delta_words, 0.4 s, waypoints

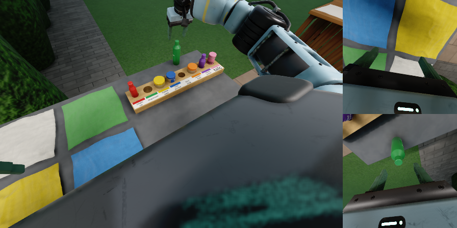R 28 320 653, -11 95 28, -93 0 -36, 72. L -419 302 -13, 0 100 0, -86 0 -51, 110. Base. Head -31 61. Camera 1286, 0 87 49, 100 0 0

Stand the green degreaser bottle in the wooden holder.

R right 1 down 24 near 4 tipaway 0 L right 0 B500500500
